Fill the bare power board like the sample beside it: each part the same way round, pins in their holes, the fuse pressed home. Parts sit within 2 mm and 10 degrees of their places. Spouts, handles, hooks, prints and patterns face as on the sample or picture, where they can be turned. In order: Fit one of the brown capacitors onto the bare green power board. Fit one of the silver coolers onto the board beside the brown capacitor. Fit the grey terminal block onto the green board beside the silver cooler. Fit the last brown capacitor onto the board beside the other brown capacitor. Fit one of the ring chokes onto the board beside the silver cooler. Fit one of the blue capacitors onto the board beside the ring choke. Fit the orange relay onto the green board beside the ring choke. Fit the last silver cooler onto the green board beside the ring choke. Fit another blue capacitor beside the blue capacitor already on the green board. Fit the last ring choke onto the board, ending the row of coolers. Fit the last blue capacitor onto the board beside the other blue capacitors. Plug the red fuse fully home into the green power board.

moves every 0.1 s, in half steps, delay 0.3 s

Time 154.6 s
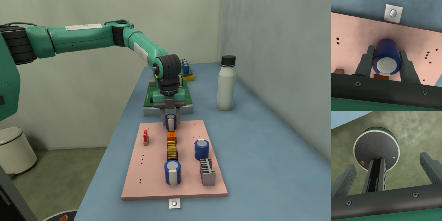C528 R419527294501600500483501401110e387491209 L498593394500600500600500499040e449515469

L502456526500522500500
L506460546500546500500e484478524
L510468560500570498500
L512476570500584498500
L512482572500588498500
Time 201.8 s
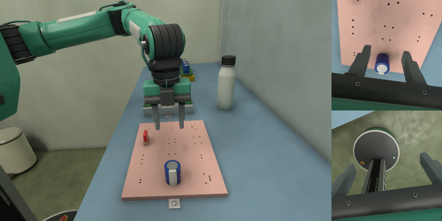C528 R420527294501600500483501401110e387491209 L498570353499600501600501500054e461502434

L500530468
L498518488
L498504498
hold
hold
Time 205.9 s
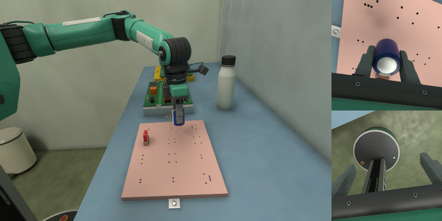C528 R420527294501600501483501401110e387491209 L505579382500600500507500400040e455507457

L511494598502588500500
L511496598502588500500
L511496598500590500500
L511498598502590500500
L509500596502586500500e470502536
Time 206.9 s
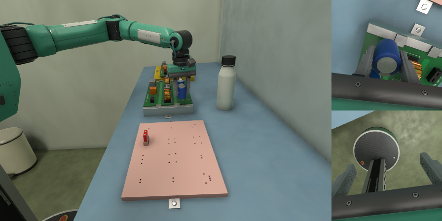C528 R420527294501600500483501401110e387491209 L512579432499600500401499490040e437510484

L500500504
hold
hold
hold
hold
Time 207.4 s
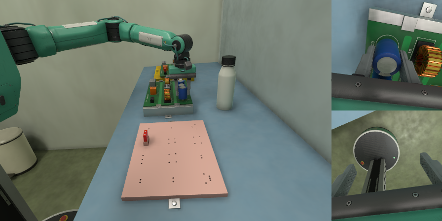C528 R420527294501600500483500401110e387491209 L513583439499600500400499500040e435511487

L496496498
L496496496
hold
hold
L498498498
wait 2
L498498500500502498500
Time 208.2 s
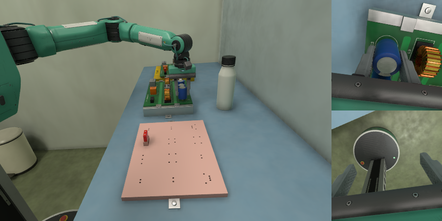C528 R420527294501600500483500401110e387491209 L513583439499600500400499500040e435511487

L498502500
L498508500
L498510500
L498510500
L498506500
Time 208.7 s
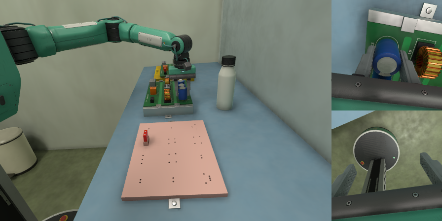C528 R420527294501600500483500401110e387491209 L513584439500600500400500501040e435512487

hold
hold
L498500498500500500513
hold
hold
hold
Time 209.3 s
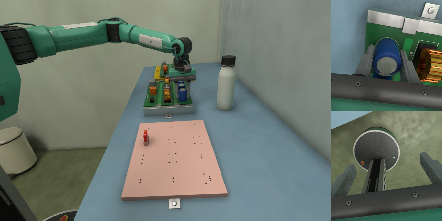C528 R419527294501600500483500401110e387491209 L513586439499600500400499501040e435513487

L496490500
L496476500
L496456500
L496440498
L494420492
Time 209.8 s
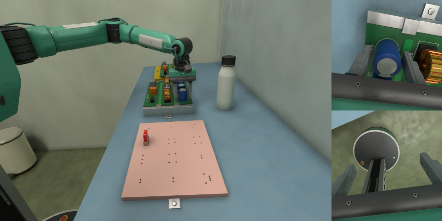C528 R420527294500600500483500401110e387491209 L513586439499600500400499501053e435513487

L488404482
L480402470
L472416454
L462442436502500500471e512474484
L455470422e516478480
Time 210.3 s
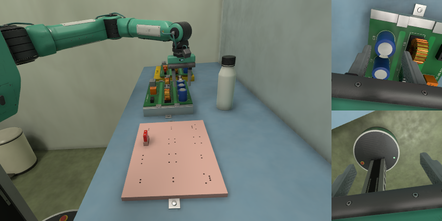C528 R420527294501600500483500401110e387491209 L512572438499600500400499501053e434507488

L449498412e520488476
L445522406
L447536408
L447542408
L447544410
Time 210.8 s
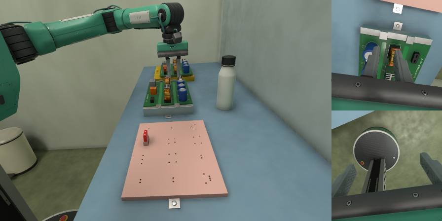C528 R419527294500600500483500401110e387491209 L502557420500600501400500501024e436501485

L447544408e536510454
L447546408e538508448
L449546410
L451548418
L455550424
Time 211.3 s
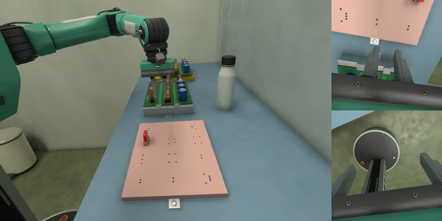C528 R420527294501600500483500401110e387491209 L489568396500600501400500500024e444504476

L466548442
L476542462
L488530482
L494512496
hold
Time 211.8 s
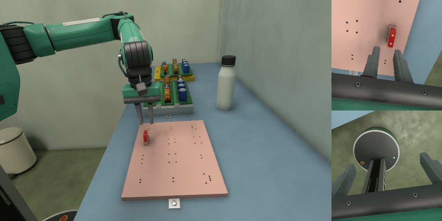C528 R420527294501600500483501401110e387491209 L478581375500600502400500501024e452509462

hold
hold
hold
hold
L500500502
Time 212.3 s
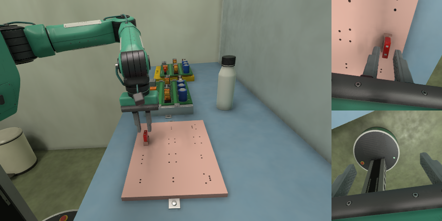C528 R419527294501600500483501401110e387491209 L476585373500600501400500501024e453511460

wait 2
L498498502
hold
L498500502
L498510502
L498522500498498502500
L498524500
L498520500
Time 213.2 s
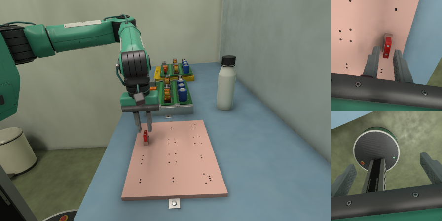C528 R419527294501600500483501401110e387491209 L477585373500600501400500501024e453511461

L496514500e502502496
L496510500
hold
hold
L498498502500500500476
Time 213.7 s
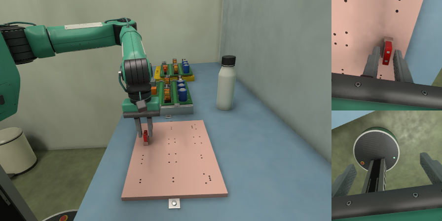C528 R420527294501600500483501401110e387491209 L477590373499600500400499500024e454513460

hold
hold
hold
L498496500
L498480500
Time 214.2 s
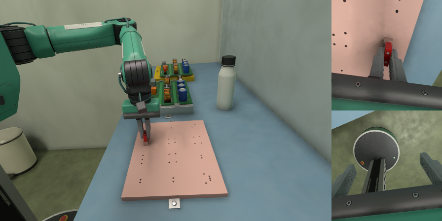C528 R420527294501600500483501401110e387491209 L477591373499600500400499500009e454513460

L498462502
L498456516
L498462532
L500468560
L499472584
L501474600
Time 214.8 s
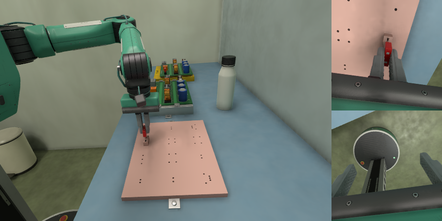C528 R420527294501600501483501401110e387491209 L477585374499600500400499500009e453511462

L499478602e445492576
L499482602e444492570
L499484604e440498568
L499488604e436500566
L499488602502500498500
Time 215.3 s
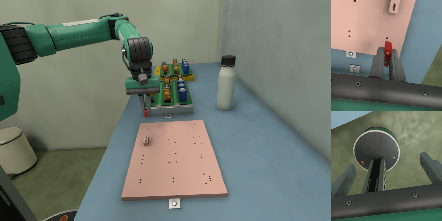C528 R419527294501600500483501401110e387491209 L477578395499600500400499500009e441508479

L499490602
L499494602
L499502592
L499508578
L500514554
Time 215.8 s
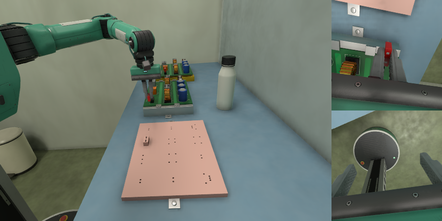C528 R420527294501600500483501401110e387491209 L477575422500600500400500500009e424508497

L500518532
L500512514500502500500
hold
hold
L496498498
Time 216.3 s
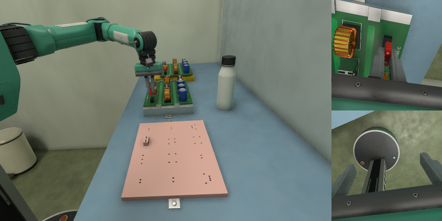C528 R419527294501600500483500401110e387491209 L477578440499600501400499500009e412511504

hold
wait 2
L496498496
hold
hold
L498498500
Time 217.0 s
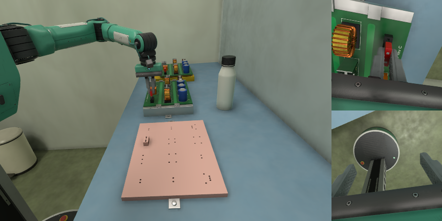C528 R420527294501600500483500401110e387491209 L477579440499600500400499501009e412512505

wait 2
L498500500500498500500
L498504502
L498508500
L498510500
L498512500
L498514500
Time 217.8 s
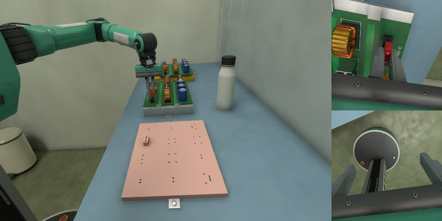C528 R420527294501600500483500401110e387491209 L477580440499600500400499500009e412512505

L498518500
L498518500
L498522500
L498528500
L498530500
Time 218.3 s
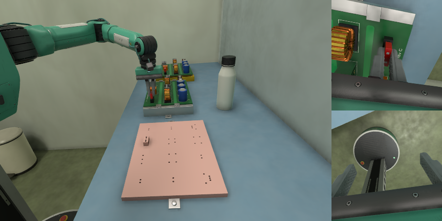C528 R419527294501600500483501401110e387491209 L477582440499600500400499500009e412512505

L498532500e506498496
Le508502496
hold
hold
hold
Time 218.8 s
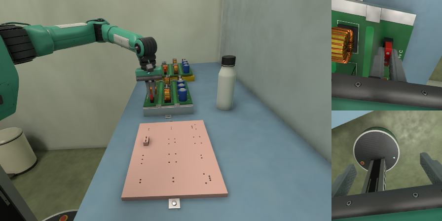C528 R419527294501600500483501401110e387491209 L477583440500600500400500500009e413512504

L498522502
L498512502
L498506500
L498502500500500500513
L498500500
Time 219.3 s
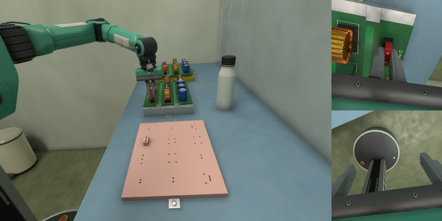C528 R419528294501600501483501401110e387491209 L477583440499600500400499500009e413512504

hold
hold
L496492500
L496474500
L498448500
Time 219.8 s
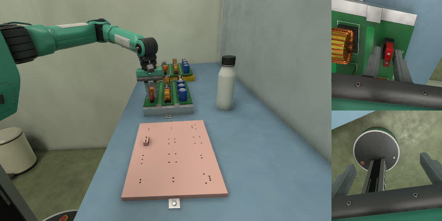C528 R420527294500600500483500401110e387491209 L478584440499600500400499500022e413512504

L498420498
L498400498
L496400498e500472498
L496410498502500500540
L496428498502500500540
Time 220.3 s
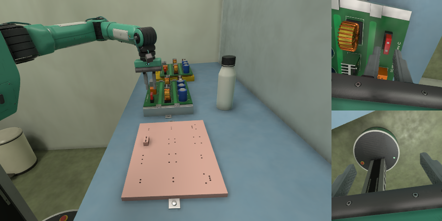C528 R420527294501600500483500401110e387491209 L477571440499600500400499500022e411511505

L498448500500500500540
L498472500500500500540
L498490500500500500540
L496500500500500500521
hold
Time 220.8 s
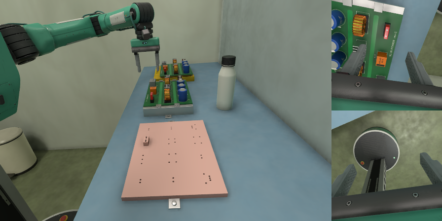C528 R420527294501600500483501401110e387491209 L477552440500600500400500500079e411506505

hold
L498498498
hold
hold
hold
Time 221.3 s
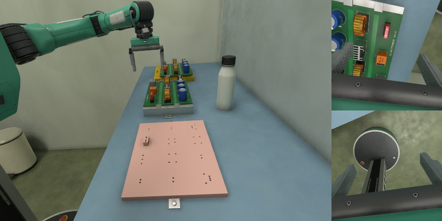C528 R420527294501600500483500401110e387491209 L477552440500600500400500500110e411505505

hold
hold
hold
hold
hold
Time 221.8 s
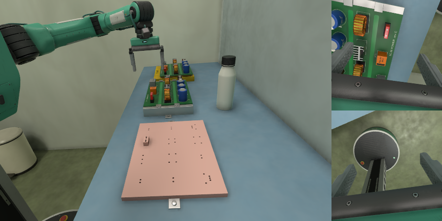C528 R420527294501600500483500401110e387491209 L477552440500600500400500500110e411505505

done
